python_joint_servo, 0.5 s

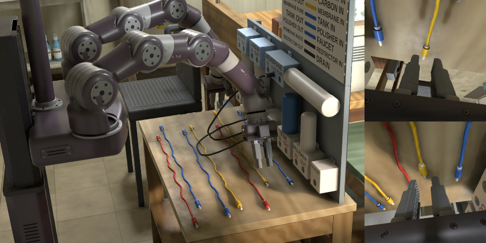R joints -22 69 18 50 -27 56 129, 543 -83 61, 0 -41 -91, 100 1 -1, 22. L joints 17 75 -6 75 -42 34 107, 542 428 63, 1 40 -92, -100 2 -1, 22. Torso joints 767. Base. Camera 7 -1563 903, 18 90 -40, 97 -22 -6
right.servo_j([-0.388, 1.205, 0.315, 0.869, -0.479, 0.978, 2.259])
right.gripper.move(0.022)
left.servo_j([0.303, 1.318, -0.099, 1.312, -0.741, 0.596, 1.872])
left.gripper.move(0.022)
torso.move(0.767)
base.move(0.000, 0.000, 0.000)

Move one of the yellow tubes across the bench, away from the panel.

right.servo_j([-0.395, 1.297, 0.095, 1.022, -0.481, 0.962, 2.282])
left.servo_j([0.306, 1.315, -0.079, 1.282, -0.738, 0.611, 1.869])
torso.move(0.765)
